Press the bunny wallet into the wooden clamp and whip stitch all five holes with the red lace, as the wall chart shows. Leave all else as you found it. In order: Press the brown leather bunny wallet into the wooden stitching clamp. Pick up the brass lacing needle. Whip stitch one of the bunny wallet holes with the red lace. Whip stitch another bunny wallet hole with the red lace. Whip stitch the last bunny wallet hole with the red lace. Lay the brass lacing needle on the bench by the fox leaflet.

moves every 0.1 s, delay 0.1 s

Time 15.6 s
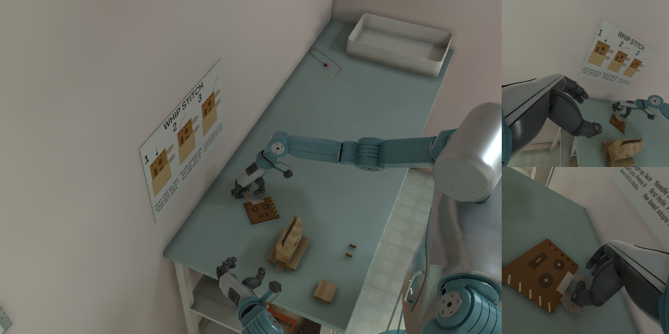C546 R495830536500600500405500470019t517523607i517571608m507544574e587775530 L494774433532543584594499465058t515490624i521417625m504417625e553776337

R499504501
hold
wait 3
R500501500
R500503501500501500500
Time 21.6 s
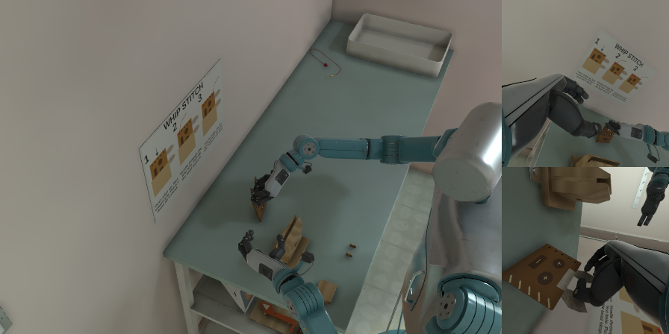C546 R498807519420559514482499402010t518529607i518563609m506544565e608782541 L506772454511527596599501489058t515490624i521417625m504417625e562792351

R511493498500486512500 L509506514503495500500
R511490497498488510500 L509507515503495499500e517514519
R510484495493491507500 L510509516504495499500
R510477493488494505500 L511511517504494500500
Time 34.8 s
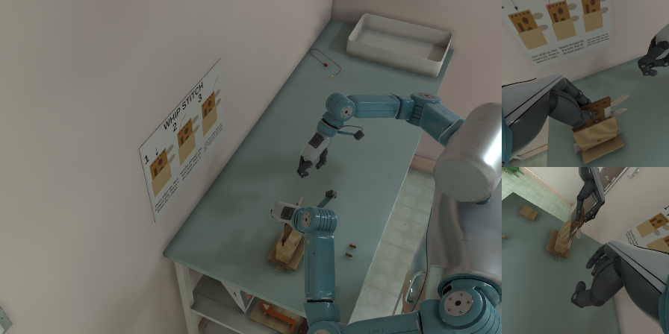C546 R543792528500600501421500438020t517522607i517571608m506544574e628759562 L524791484518588543591501459000t515463623i522451625m505450623e541777385

L500512502
Li496525487m500508496
hold
hold
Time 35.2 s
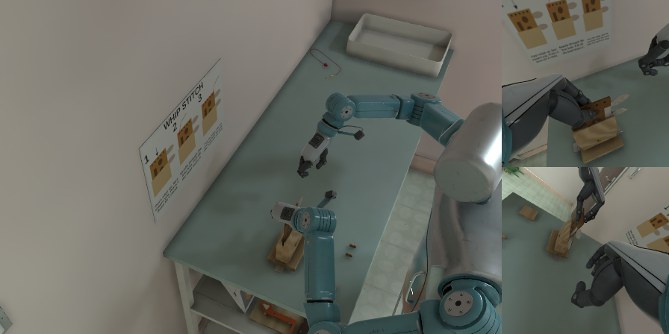C546 R543792528500600501421500438020t517522607i517571608m506544574e628759562 L524792484519588543591501459000t515463623i522451625m504450623e541777385

R499500501 L499501501500500500500
hold
hold
hold
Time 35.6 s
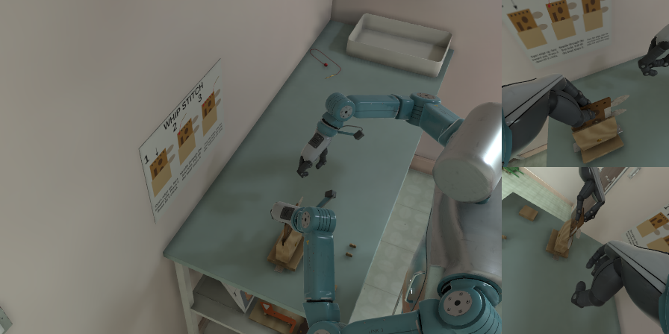C546 R543792528500600501421500438020t517522607i517571608m506544574e628759562 L524792484519588543591501458000t515463624i521452625m503450623e541777385

L500500500
hold
hold
hold
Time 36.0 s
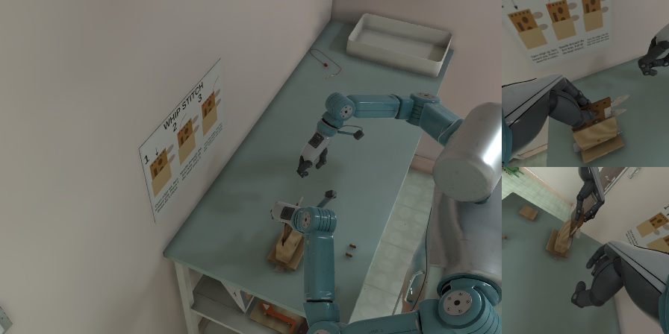C546 R543792528500600501421500438020t517522607i517571608m506544574e628759562 L524791484519588543591501459000t515463624i521451625m503450623e541777385

hold
L499503501t503480492i498514494m501504498
L500508501499500500500t500498500i500501500m500501500
L500511501t500501500i500499500m500499500
Lt499501500i500498501m500498500
L501507501t500501499i500497501m500497500
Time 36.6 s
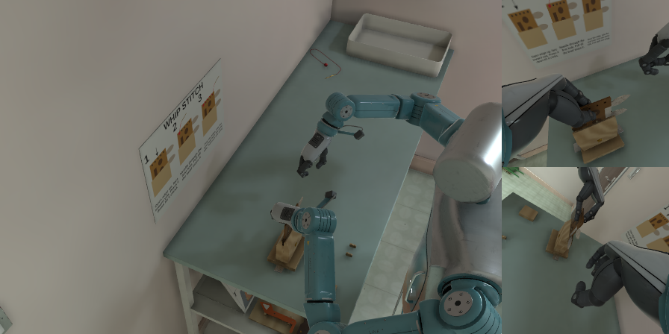C546 R543792528500600501421500438020t517522607i517571608m506544574e628759562 L524793484518588543591501459001t515466624i522451625m503449623e541778385

Lt500501499i500496501m500497500
Lt500506500i500487501m500492501
Lt500505500i499483499m500492501
Lt500503501i499488499
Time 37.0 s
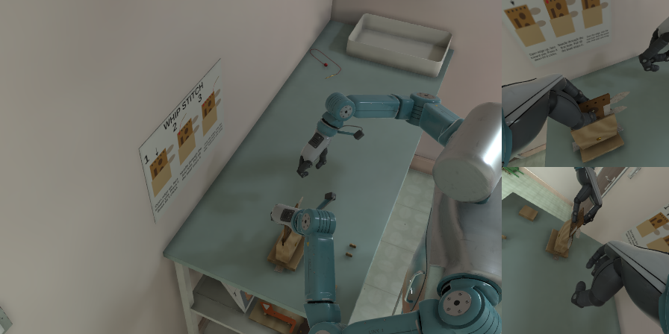C546 R543792528500600501421500438020t517522607i517571608m506544574e628759562 L524794484519589542591500459007t515468624i522447626m503445623e541778385

Lt500499500i500496499m500496501
Lt500497500
L500499500i500502500
L500498500
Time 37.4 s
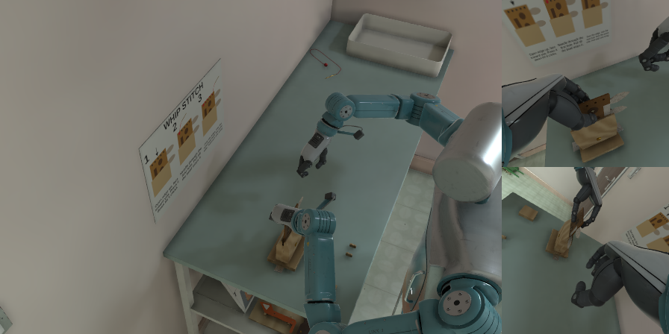C546 R543792528500600501421500438020t517522607i517571608m506544574e628759562 L524794484519589542591500459017t515470624i521437625m503438625e541778385

L499496500i500501500m501500500
L499491498
L498481496
L497475494
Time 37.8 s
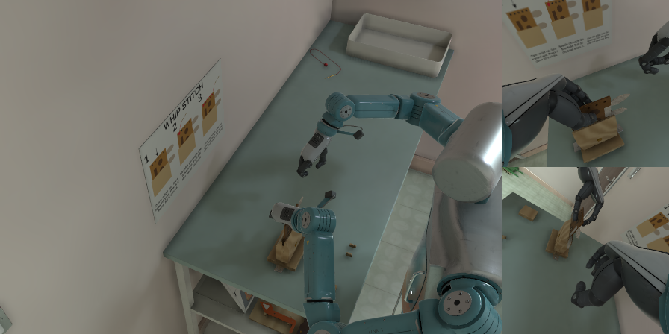C546 R543792528500600501421500438020t517522607i517571608m506544574e628759562 L524791484519589542591500459016t515469624i521438625m504438625e541777385

L497476494
L498482495
hold
hold
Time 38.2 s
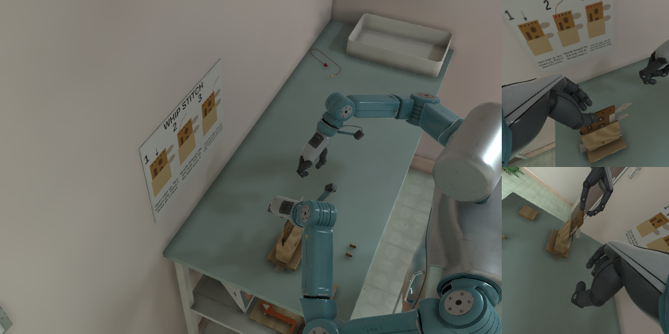C546 R543792528500600501421500438020t517522607i517571608m506544574e628759562 L523783482519589542591501459016t515469624i521438625m504438625e538774385

hold
Lt500501501i500498501
Lt500509502i499489502m500507495
Lt500524502i497474502m501518478
Lt501534500i496464499m501519460
Lt501533497i495469496m502510459
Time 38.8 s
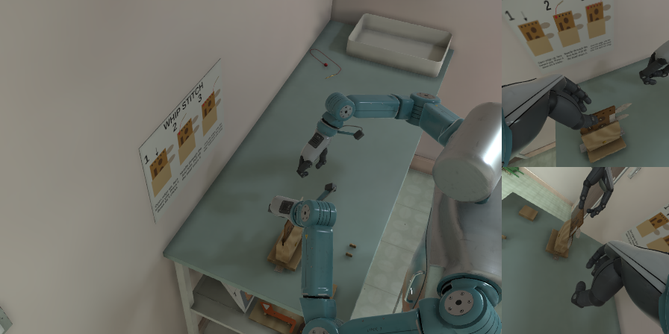C546 R543792528500600501421500438020t517522607i517571608m506544574e628759562 L523783482519589542591500459027t515478626i520426628m504447617e538773385

Lt500522497m501501476
Lm500500491
Lt500504499m500499496
hold
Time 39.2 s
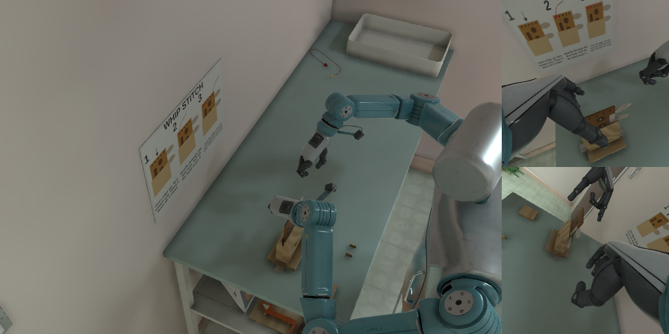C546 R543792528500600501421500438020t517522607i517571608m506544574e628759562 L523783482519589542591500459069t515511623i515398625m506457577e538773385

R501499502500499500500t501505499i501495500 L498499498499500500500t500496501i500505500
R504496505499498501500t501510499i501490500 L495499492498500501500t500491501i500511500m500500499
R508491510498496502500t500501499i500499499 L489498484497499502500t500486501i500510500
R513485516497493503500t500498500i500499500 L483496474495499504500t500488498i500506498
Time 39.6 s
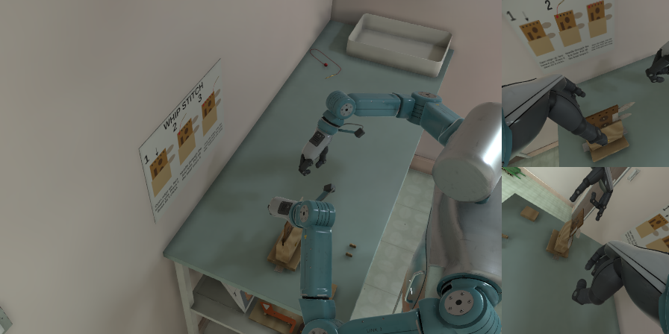C546 R544791529499600500423499437011t517528606i518565608m506544574e629758562 L521782479518590541591501459058t515505624i515407627m506456575e538773384

R517481522495491503500t500501500i500496500 L478495466493499505500t500489493i500507490e491487476
R519479525495490503500t500502501i500496501 L476495462492499505500t500489485i501512482
R520478525495489504500t500504500i500495500 L475495461491498505500t501490484i501511484
R520478525495489504500t500504500 L474495461491498505500t501490489i501509491
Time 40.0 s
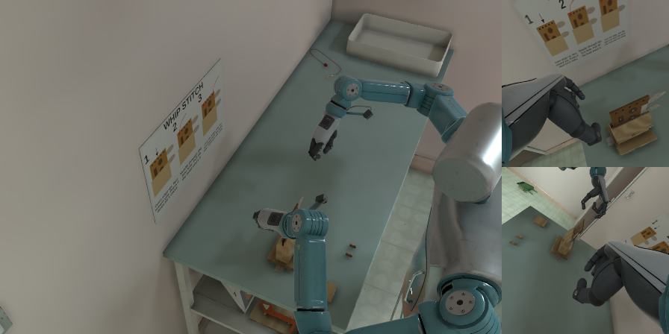C546 R551782538494600493432491427010t517528607i518563608m506544574e636752565 L511781465511594532592503460035t516488614i516421612m506456574e535769375

R520478525495489504500i500498500 L475495461491499506500t501488495i501510498
R519478525495489503500t500503500 L474495461491499506500t500490498i501512500
R519479525495489503500t500500499i500498499 L475495462492498505500t501489499i501512500
R518480525495489503500t501502498i501495498m500500498 L476495463492498505500i501505500
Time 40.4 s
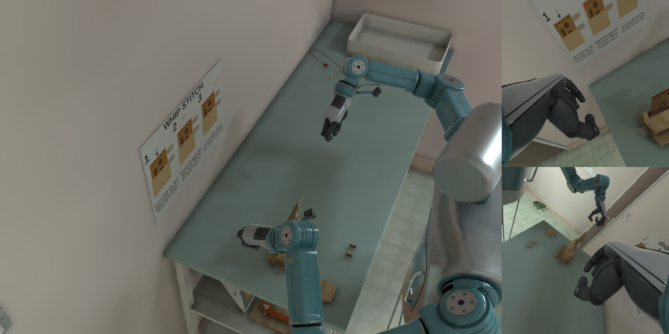C546 R559773548490598484445481419005t517532606i518561608m506544574e642746566 L500779448502598520592506462016t517476606i517433608m506456574e533764364

R516483521496491503500t500499500i500499500m500499500 L480496468493499505500i501504500
R511487514497494502500t500502499i500498499m500500499 L485497477495499504500t500495500
R507493508498496501500t500500501i500503501m500500501 L491498487497499502500t499502499i500505498m500500499
R503497504 L495499495t500503500i500501500m500500501e499495496
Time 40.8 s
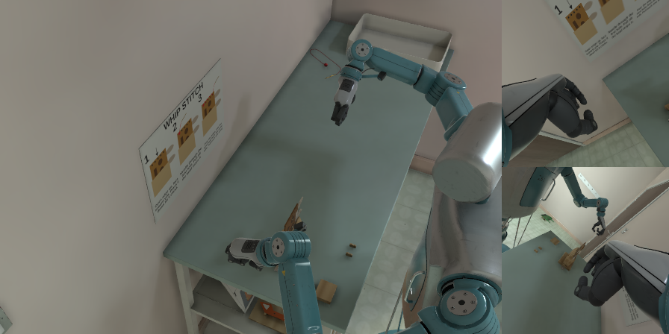C546 R565766555487597478455474414003t517533605i518558607m506543573e643744566 L492777436496599512592509463006t517468606i518438608m506456574e534761356

Rt500500501 Lt501498500m500500501
Lt501494498i501505498m500500499
Lt500499500i499500500m500500499
L501500500t500499500i500501500
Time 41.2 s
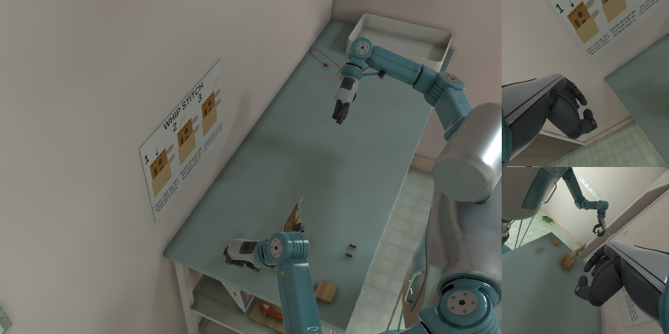C546 R566766556487596477457474414004t518533606i519561608m506543574e642745566 L491777436495599511593509463002t518467605i519442607m506457574e533759355

Lt500500501i500497501m500500501 B501496498
Li500498501 B501489494
B502481490
B504473486
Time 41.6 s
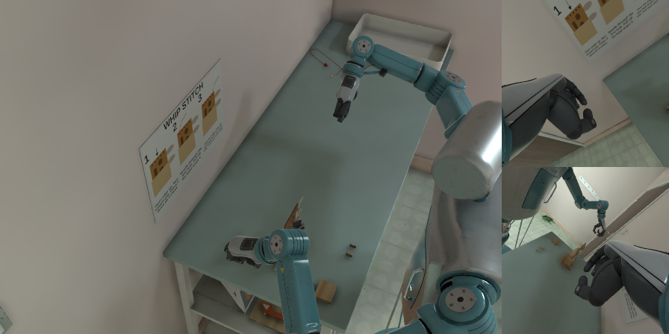C546 R567766559487597477455474414004t518534606i519561608m506543574e643745568 L492777440496599512592509462003t518467606i518439608m506457574e533760358

B505465482
B505457479
B505451475
B506446472
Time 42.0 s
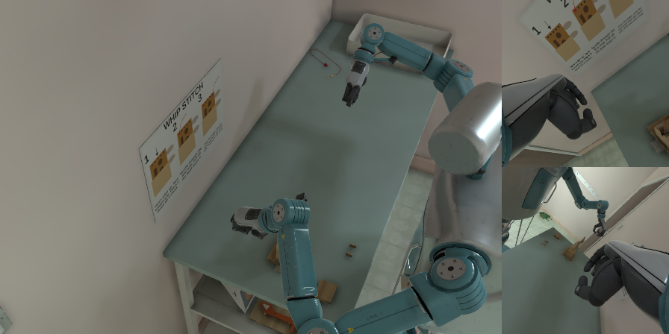C546 R578766579486597478451474417004t518534606i519561608m506543574e653745582 L496777464496599512590508457003t518467606i518439608m506457574e532760378

B507441470
B507437468
B507434466
B507431464
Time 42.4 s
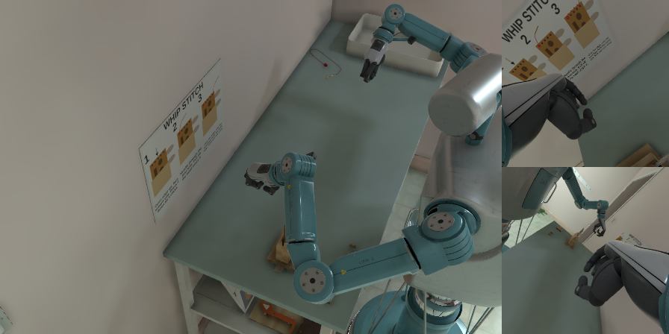C546 R598766611484597479443474422004t518534606i519561608m506543574e672745605 L505777504497599512585508448003t518467606i518439608m506457574e533760413

L500500500 B507430464
B507430464
B508432465
B508434466
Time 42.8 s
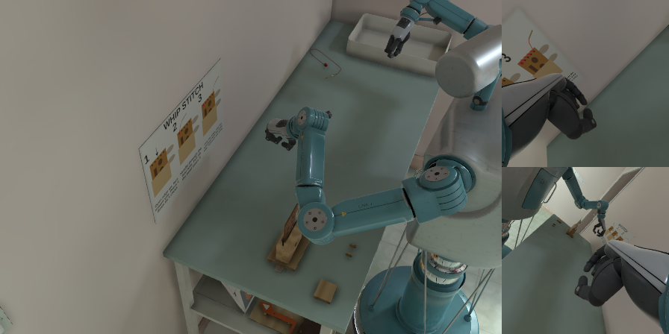C546 R625766644482596481435474429004t518534606i519561608m506543574e698745630 L521777548499599512579508439003t518467606i518439608m506457574e539760454

B507436467
B506439469
B506444471
B506450474
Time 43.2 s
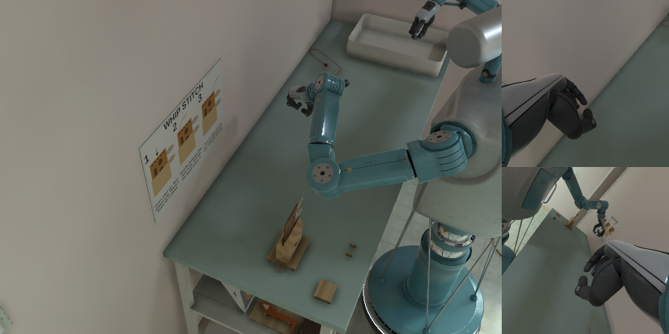C546 R652766671480596483428474436004t518534606i519561608m506543574e723745650 L539777586500599512573508432003t518467606i518439608m506457574e547760492

B505457478
B504464481
B504471485
B503478489
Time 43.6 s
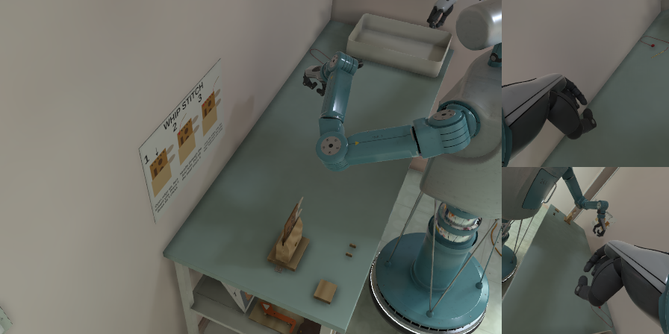C546 R671766687479596484424474441004t518534606i519561608m506543574e743745663 L553777610500599512568508427003t518467606i518439608m506457574e556760517

B502487493
B501495497
hold
B500499500
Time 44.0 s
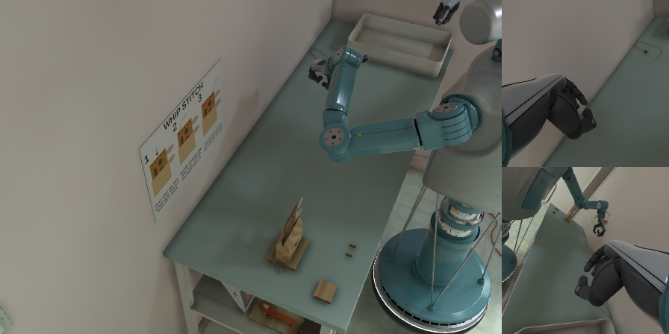C546 R676766692479596485423474442004t518534606i519561608m506543574e749745667 L557777616501599512567508426003t518467606i518439608m506457574e559760526

B500497499
B500496498
B501496498
B501495497
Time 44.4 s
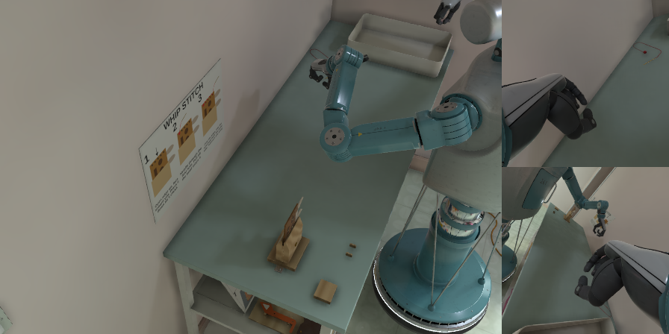C546 R678766692479597485423474442004t518534606i519561608m506543574e750745667 L558777617501599512567509426003t518467606i518439608m506457574e559760526

B501494497
B501493497
B501493497
B501493496
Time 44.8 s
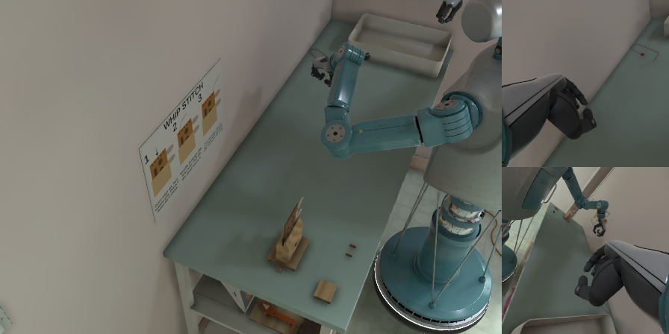C546 R680766695478597485422474443004t518534606i519561608m506543574e752745669 L560777621501599512566509425003t518467606i518439608m506457574e561760530

B501492495
B501491495
B501490495
B501490495
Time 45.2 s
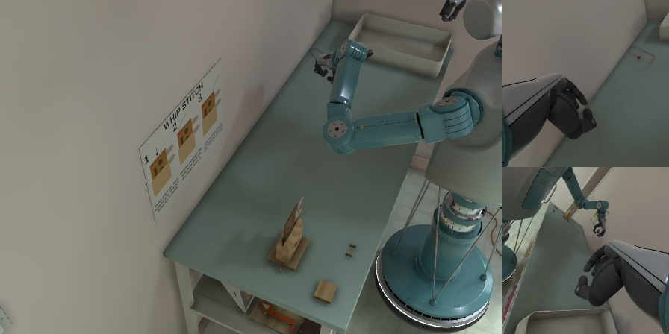C546 R684766698478597485421474444004t518534606i519561608m506543574e756745671 L563777625501599512565508424003t518467606i518439608m506457574e562760534

B501490495
B502490495
B502490495
B501490495
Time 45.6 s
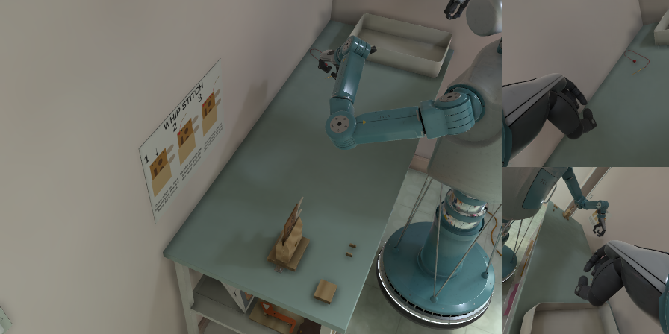C546 R689766701478597486421474445004t518534606i519561608m506543574e761745673 L567777631501599512564509423003t518467606i518439608m506457574e565760540

B501489494
B501489494
B502489495
B502490495
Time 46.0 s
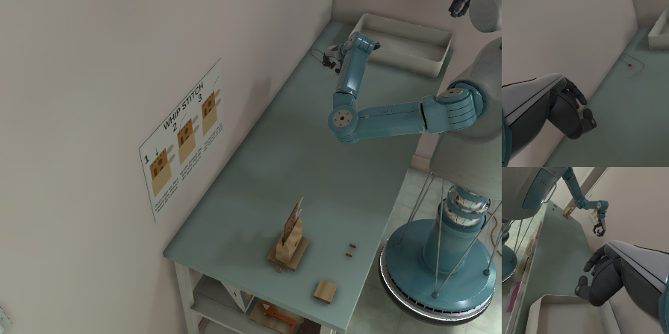C546 R695766705478596486420474447004t518534606i519561608m506543574e766745675 L571777637502599512562508422003t518467606i518439608m506457574e568760545

B501490495
B501491495
B501491495
B501491495
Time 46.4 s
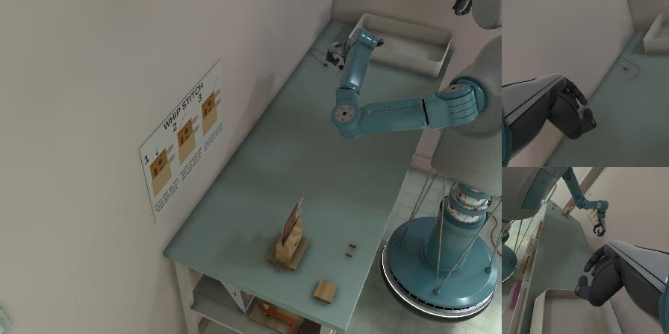C546 R700766708477596487419474448004t518534606i519561608m506543574e770745678 L575777642502599512561509421003t518467606i518439608m506457574e570760551

B501491496
B501492496
B501493496
B501494497
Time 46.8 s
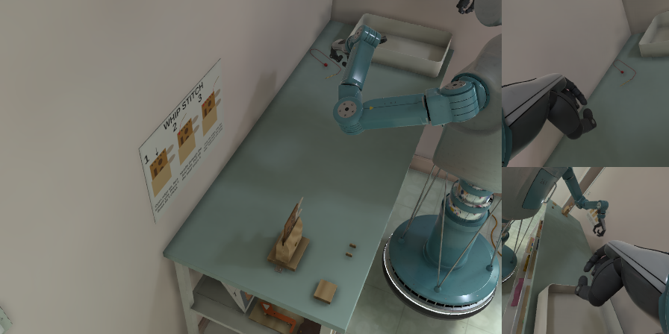C546 R704766711477597487418474449004t518534606i519561608m506543574e774745680 L579777646502599512560508421003t518467606i518439608m506457574e573760555

B501495498
B501496498
B501496498
B500497498
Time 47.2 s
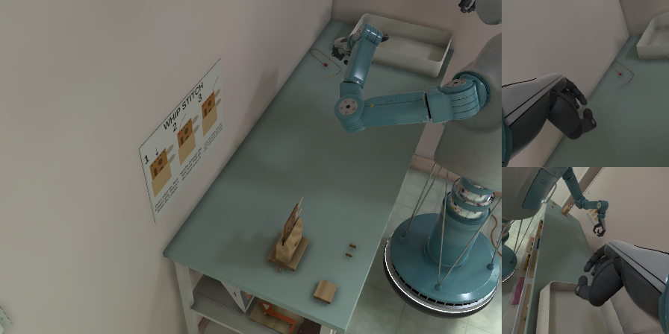C546 R706766713477597487418474449004t518534606i519561608m506543574e776745681 L580777649502599512560508420003t518467606i518439608m506457574e574760558

B500498498
hold
hold
hold
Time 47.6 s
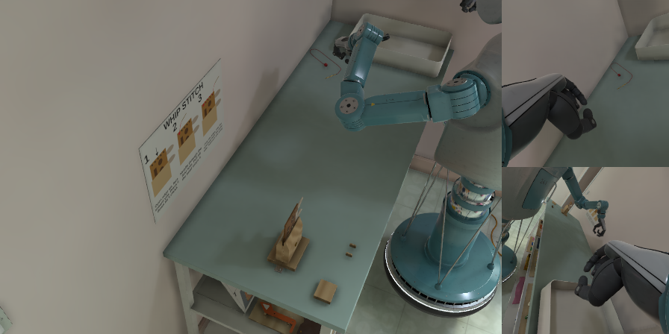C546 R708766713477597487418474450004t518534606i519561608m506543574e778745681 L581777650502599512559508420003t518467606i518439608m506457574e574760560

hold
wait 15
R496500494500499500500 L497503500500499500500
R491500487500498499500 L492507499
R483500477501497498500 L485513498500498500500
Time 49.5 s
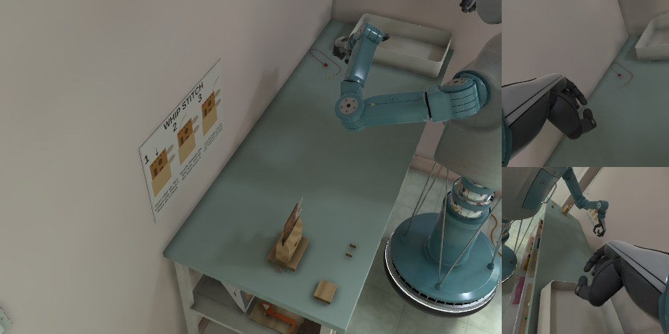C546 R707766712477597487418474449004t518534606i519561608m506543574e778745681 L581777650502599512560509420003t518467606i518439608m506457574e574760559

R477500469501496498500 L480516498500496500500
R474500464501495498500 L477519498500496500500
R472500462501495498500 L476521498500496500500
R471499461502495498500 L476522498500495500500
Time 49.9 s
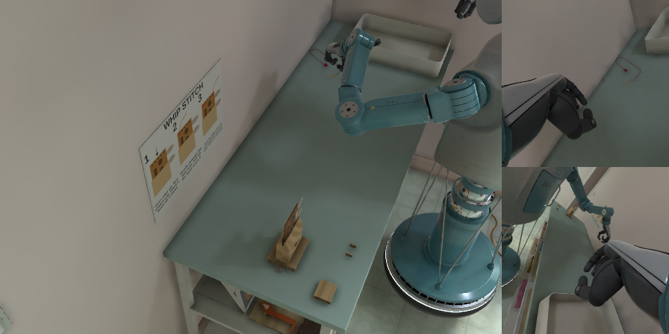C546 R698766701481597487420477444004t518534606i519561608m506543574e777746681 L573784649502599512563508423003t518467606i518439608m506457574e575762556

R472500460501495498500 L476521499501495500500
R473500462501495499500 L477520498501496500500
R475500465501495499500 L478518498500496501500
R481499473501496499500 L483514498500497501500
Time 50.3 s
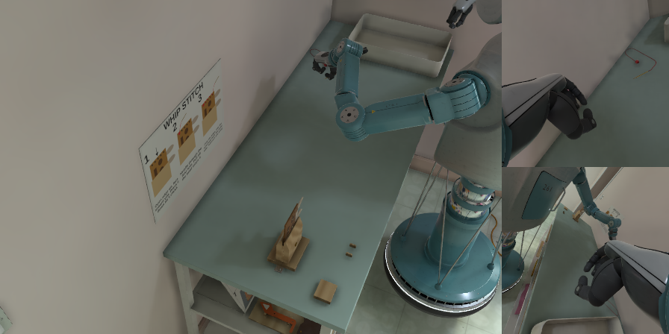C546 R687766685485598488424481438004t518534606i519561608m506543574e770751684 L563793649501599512568508427003t518467606i518439608m506457574e575764554

R487500483500497499500 L490510499500498500500
R494500492 L495504500
R498500497
hold
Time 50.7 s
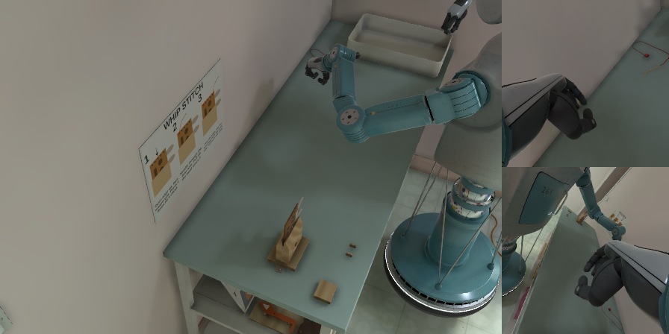C546 R681766676488599489426483435004t518534606i519561608m506543574e764754687 L558797648501599512570508429003t518467606i518439608m506457574e576766553

hold
hold
B500499495
B500496482
B500493464
